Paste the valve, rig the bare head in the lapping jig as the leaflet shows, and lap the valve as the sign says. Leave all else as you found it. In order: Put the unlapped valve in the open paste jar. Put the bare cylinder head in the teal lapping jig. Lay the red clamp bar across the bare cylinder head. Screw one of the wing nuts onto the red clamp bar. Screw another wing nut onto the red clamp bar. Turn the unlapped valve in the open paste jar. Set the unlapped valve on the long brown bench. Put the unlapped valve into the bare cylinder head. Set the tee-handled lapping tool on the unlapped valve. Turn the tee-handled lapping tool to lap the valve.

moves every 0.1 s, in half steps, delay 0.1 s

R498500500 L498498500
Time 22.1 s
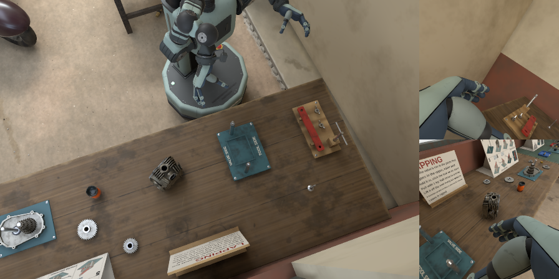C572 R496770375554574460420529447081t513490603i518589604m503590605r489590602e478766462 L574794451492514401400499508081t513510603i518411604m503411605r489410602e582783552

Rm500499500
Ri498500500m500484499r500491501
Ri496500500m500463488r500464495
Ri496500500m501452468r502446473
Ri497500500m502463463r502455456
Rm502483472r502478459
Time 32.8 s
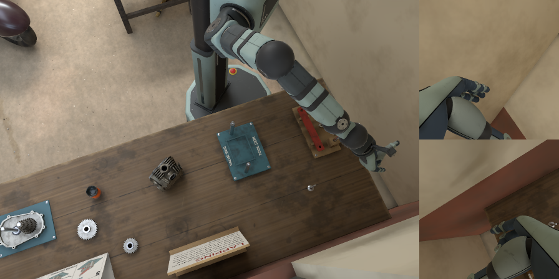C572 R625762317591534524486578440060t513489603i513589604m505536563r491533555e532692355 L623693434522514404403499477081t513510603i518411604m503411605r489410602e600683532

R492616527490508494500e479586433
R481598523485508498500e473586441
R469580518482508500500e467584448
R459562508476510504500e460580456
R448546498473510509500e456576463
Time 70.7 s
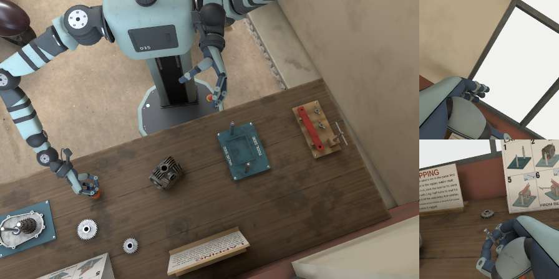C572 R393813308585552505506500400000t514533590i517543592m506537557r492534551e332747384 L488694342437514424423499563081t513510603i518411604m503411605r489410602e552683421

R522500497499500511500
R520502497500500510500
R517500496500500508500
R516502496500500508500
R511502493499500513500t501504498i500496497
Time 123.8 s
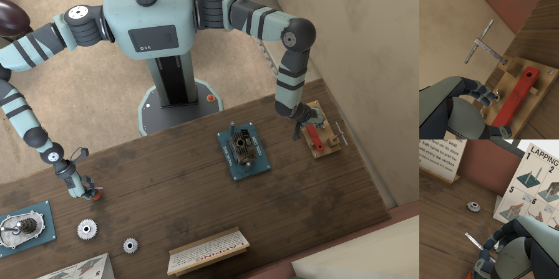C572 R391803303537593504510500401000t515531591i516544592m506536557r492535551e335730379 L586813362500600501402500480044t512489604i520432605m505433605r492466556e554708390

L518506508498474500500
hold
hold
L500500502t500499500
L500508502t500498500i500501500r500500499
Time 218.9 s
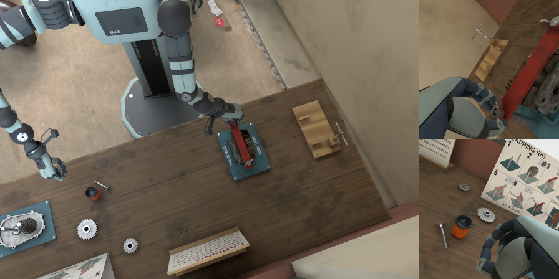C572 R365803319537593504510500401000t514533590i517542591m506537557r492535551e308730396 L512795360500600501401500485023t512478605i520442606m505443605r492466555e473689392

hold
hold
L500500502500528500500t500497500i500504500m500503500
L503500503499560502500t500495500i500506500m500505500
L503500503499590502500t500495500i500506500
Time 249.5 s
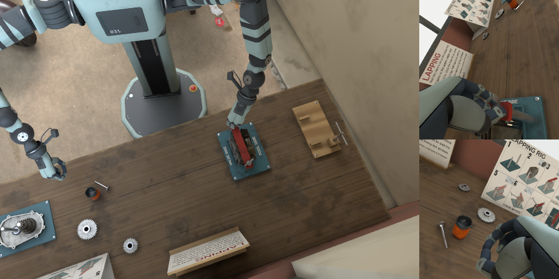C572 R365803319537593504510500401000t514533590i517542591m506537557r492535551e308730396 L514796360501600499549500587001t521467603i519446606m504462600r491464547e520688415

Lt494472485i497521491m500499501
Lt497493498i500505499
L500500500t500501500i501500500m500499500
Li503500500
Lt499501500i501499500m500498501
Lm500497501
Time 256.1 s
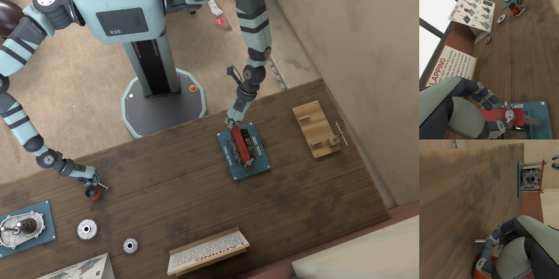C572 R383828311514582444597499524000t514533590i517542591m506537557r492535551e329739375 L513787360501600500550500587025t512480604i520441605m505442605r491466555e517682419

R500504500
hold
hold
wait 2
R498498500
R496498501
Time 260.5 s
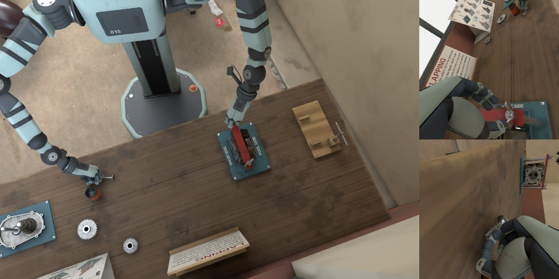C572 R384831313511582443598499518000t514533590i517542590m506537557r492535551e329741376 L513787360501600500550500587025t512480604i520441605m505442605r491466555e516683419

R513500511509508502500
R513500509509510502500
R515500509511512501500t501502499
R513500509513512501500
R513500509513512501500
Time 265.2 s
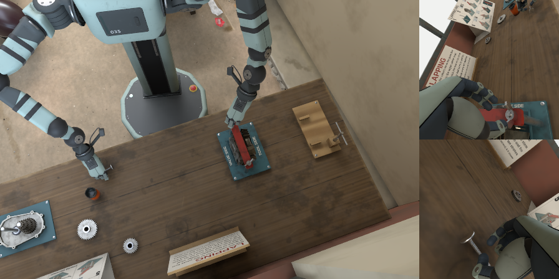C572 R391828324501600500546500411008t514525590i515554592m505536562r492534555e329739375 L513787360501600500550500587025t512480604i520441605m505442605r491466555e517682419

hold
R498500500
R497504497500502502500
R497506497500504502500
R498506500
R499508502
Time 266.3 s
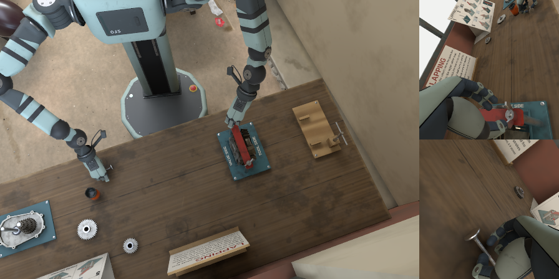C572 R391832324500600500544500410008t514525590i515554592m505536562r492534555e331740374 L513787360501600500550500587025t512480604i520441605m505442605r491466555e517682419

R499506502
R499498502
hold
hold
hold
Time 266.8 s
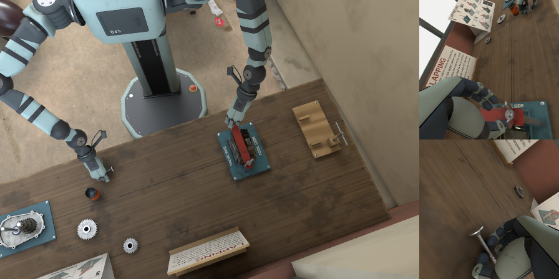C572 R391832324500600500544500410007t514525590i515554592m505536562r492534555e331741374 L513787360501600500550500587025t512480604i520441605m505442605r491466555e517682419

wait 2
R499496502
R499492502t500501500i500498500
Rt500505500i500495500
hold
Ri500495500
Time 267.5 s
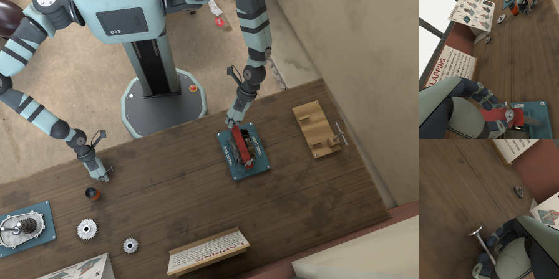C572 R391831324500600500544500410006t514526590i515552592m505536562r492534555e331740374 L513787360501600500550500587025t512480604i520441605m505442605r491466555e517682419

Ri501495500
Rt500501500i501495499
Rt500502500i501495499
Rt500503500i500496499
Rt500504500i500497500
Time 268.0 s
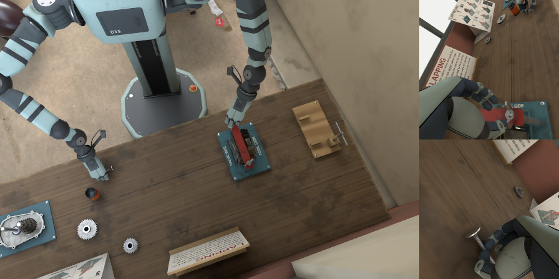C572 R391831324500600500544500410000t514530590i516545592m505536562r492534555e331740374 L513787360501600500550500587025t512480604i520441605m505442605r491466555e517682419

Rt500501499i500499499
Rt501503498i501496498m500500498r500500498
Rt501503497i501496497m500500497
Rt501505498i501495498r500500497
Rm500500497
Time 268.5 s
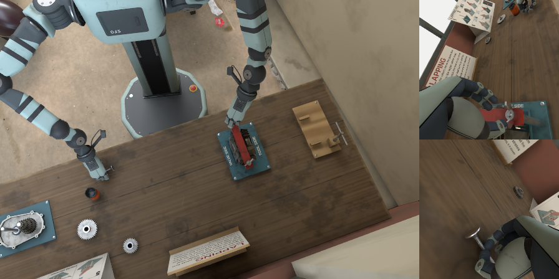C572 R391831324500600500544500410000t515531590i516544592m505536561r492534554e331740374 L513787360501600500550500587025t512480604i520441605m505442605r491466555e517682419

Rm500500497r500500498
R499492502r500500498
R499486502m500500497r500500498
R500480502
R500474502m500500498r500500498
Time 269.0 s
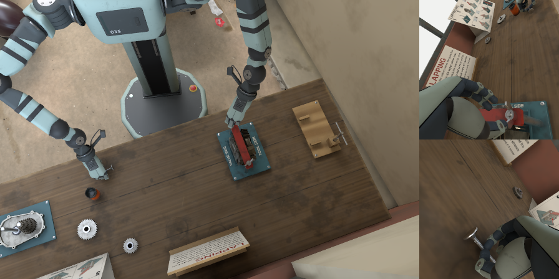C572 R391830324500600500544500410000t515531590i516544592m505536556r492534551e330739374 L513787360501600500550500587025t512480604i520441605m505442605r491466555e517682419

R500464502m500500498r500500498
R500458500
R500462500
R499472502i501495497m500501499r500501499
R499486502
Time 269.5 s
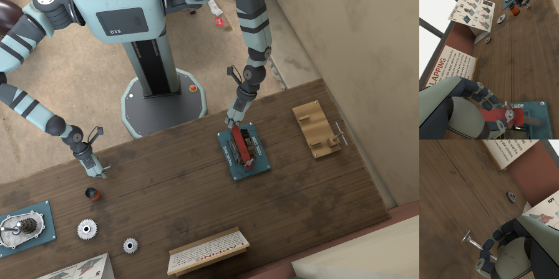C572 R391822324500600500544500410000t515532590i516544592m505536554r492534548e329734375 L513787360501600500550500587025t512480604i520441605m505442605r491466555e517682419

hold
hold
R499498502r500501499
hold
R499492502500504500500
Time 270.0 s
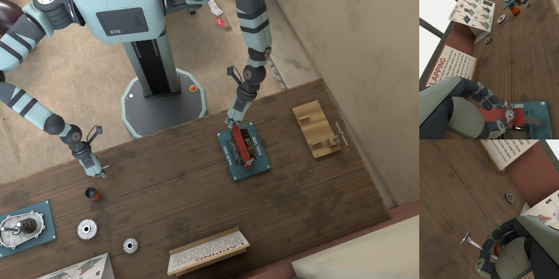C572 R391820324500600500544500410000t515532590i517544592m505537553r492536547e329733376 L513787360501600500550500587025t512480604i520441605m505442605r491466555e517682419

R500486500498510500500
R501474498498520499500
R501466498500528498500
R501460498500534498500
R499462494500536500500e522488488
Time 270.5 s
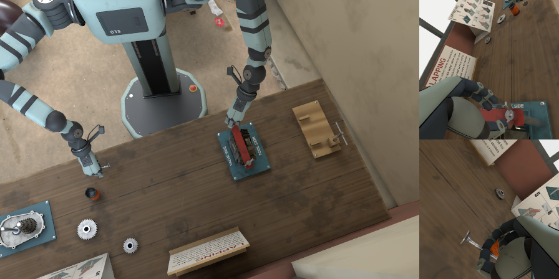C572 R391814323501600499530499404000t515532590i517544592m505537553r492536547e330730375 L513787360501600500550500587025t512480604i520441605m505442605r491466555e517682419

R494468491500536500500e524488488
R488476486500536500500e526490487
R485484481500536500500
R480494478500536500500
R480496476500536498500
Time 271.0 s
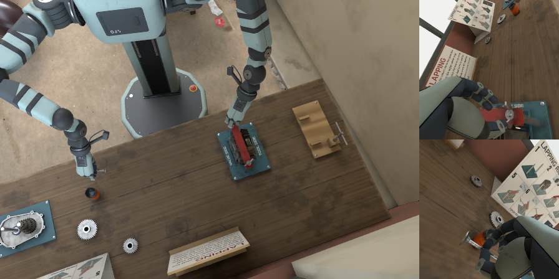C572 R389808319501600499498499400000t515532590i517544592m505537553r492536547e336727372 L513787360501600500550500587025t512480604i520441605m505442605r491466555e517682419

R478496477500536498500
R478496477500536500500
R478496477500536500500
R478496477498536500500
R478496477498536500500
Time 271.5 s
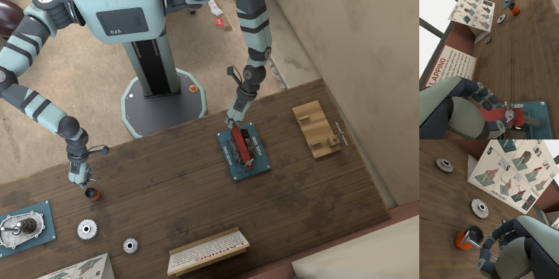C572 R383808312502600498463499407000t515532590i517544592m505537553r492536547e344727368 L513787360501600500550500587025t512480604i520441605m505442605r491466555e517682419

R478496477500536498500
R480498478500534498500
R484506485500524500500e533506490
R490512494500514500500e525500494
R496508499
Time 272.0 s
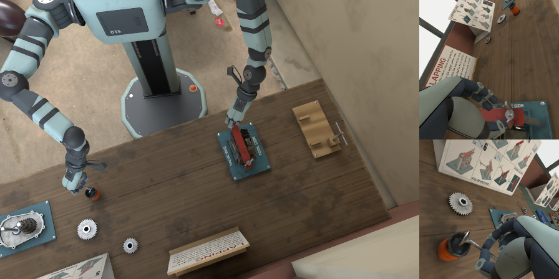C572 R379808307502600498442500419000t515532590i517544592m505537553r492536547e351728366 L513787360501600500550500587025t512480604i520441605m505442605r491466555e517682419

hold
hold
hold
hold
R496504501503504505500
R494510499504508509500
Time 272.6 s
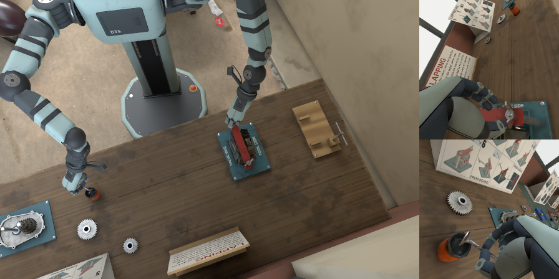C572 R379809306502600498440500420000t515532590i517544592m505537553r492536547e352728366 L513787360501600500550500587025t512480604i520441605m505442605r491466555e517682419

R496518501506510509500e545508491
R496520501506508507500e543508491
R498518500503504505500
R497518503
R497510503
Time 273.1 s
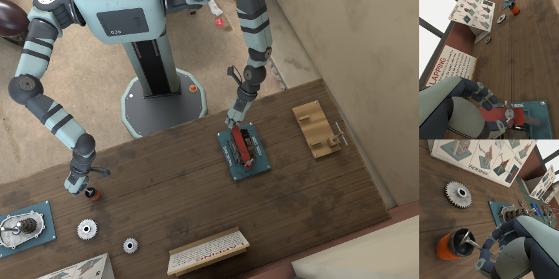C572 R378814306496600503435499424000t515532590i517544592m505537553r492536547e361730364 L514787360501600500550500587025t512480604i520441605m505442605r491466555e516683419

hold
hold
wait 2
R499502502
R499506504500502498500
R499506504
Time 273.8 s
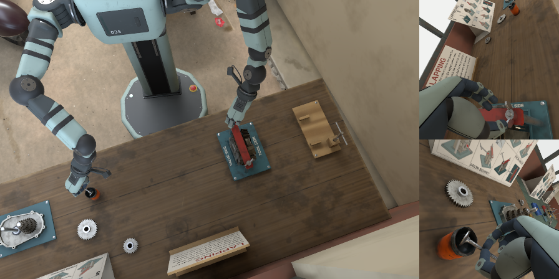C572 R378815306496600503436499424000t515532590i517544592m505537553r492536547e361731364 L513787360501600500550500587025t512480604i520441605m505442605r491466555e516682419

R499504502
R498502500
R499502502
R499502502
R499504502
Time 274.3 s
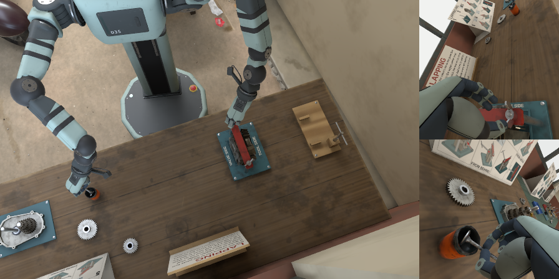C572 R378817306496600503435500424000t515532590i517544592m505537553r492536547e361732364 L513787360501600500550500587025t512480604i520441605m505442605r491466555e516682419

hold
hold
hold
R499500502t501502499i500497498
Rt501500500i500499500
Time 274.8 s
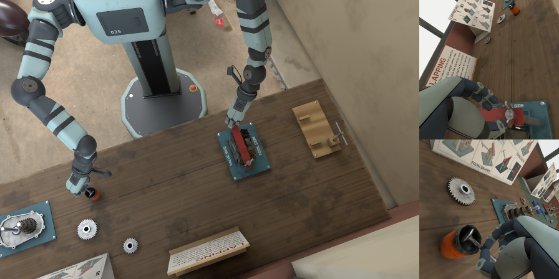C572 R378817306496600503435500424000t515532590i517544592m505537553r492536547e361732364 L513787360501600500550500587025t512480604i520441605m505442605r491466555e516683419

R497492503t500499500i500501500
R495482505
R493474506498500499500t499499500i500502500
R490472509495500495500t500497500i500504500m500500501r500499501
R484478512489500488500t500494500i499508500m500499505r500499504
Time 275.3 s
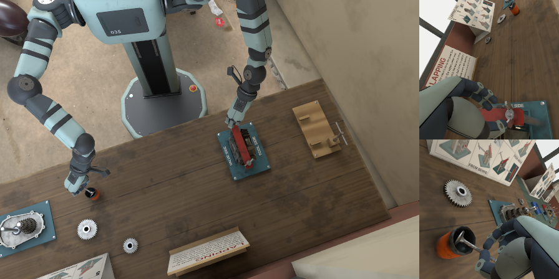C572 R377814307497600501435499424000t515530591i517545592m505537553r492536547e360730364 L513787360501600500550500587025t512480604i520441605m505442605r491466555e516683419

R479484515485498479500t500492501i498509499m500498506
R475490516481498474500t500495500m500499506r500499505
R473490517479498472500t500498500m500500505r500499505
R476492518476498471500
R478492520476498471500r500500503
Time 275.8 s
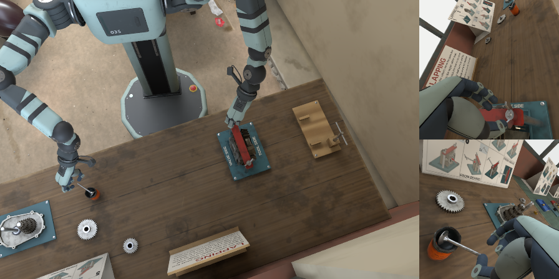C572 R372810310517598486436500423009t515524591i515555591m505536561r492534553e341727370 L513787360501600500550500587025t512480604i520441605m505442605r491466555e516683419

R478494520476498471500
R480496517478498470500
R483500513478498470500
R486502512476498471500
R490504509476498471500m500500501
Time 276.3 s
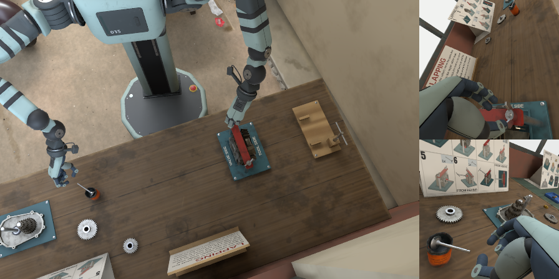C572 R369809313541585468437501422009t515524591i515555591m505536562r492534555e320730382 L513787360501600500550500587025t512480604i520441605m505442605r491466555e517683419

R492504508476498469500
R493504506476498469500
R495506505476498471500
R495506505476498471500
R495506505476498469500
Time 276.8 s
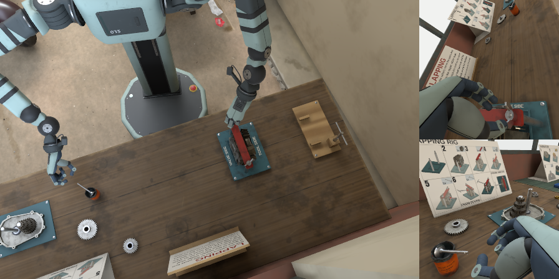C572 R367810314561564453439501421009t515524591i515555591m505536563r492534555e310738393 L513787360501600500550500587025t512480604i520441605m505442605r491466555e516683419

R495506503476498471500
R497504503477498473500
R499502504483498480500
R499502504488498486500
hold
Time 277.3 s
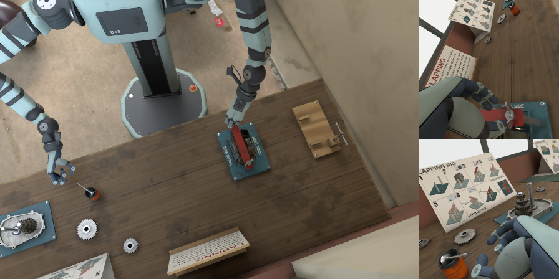C572 R367811314574539445441500419009t515524591i515555591m505536563r492534555e311748393 L513787360501600500550500587025t512480604i520441605m505442605r491466555e516683419

hold
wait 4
R502498501
hold
hold
hold
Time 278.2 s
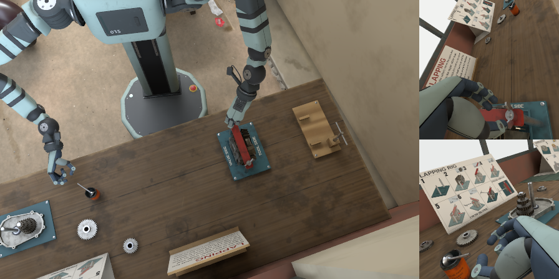C572 R367811314575538445441500419009t515524591i515555592m505536563r492534555e311748393 L513787360501600500550500587025t512480604i520441605m505442605r491466555e516683419

Rt500500501i499501502
Rt500494507i498508509
Rt500482513i498521513
Rt501472512i499527510
Rt499472506i500524504
Rt498481501
Ri501506499
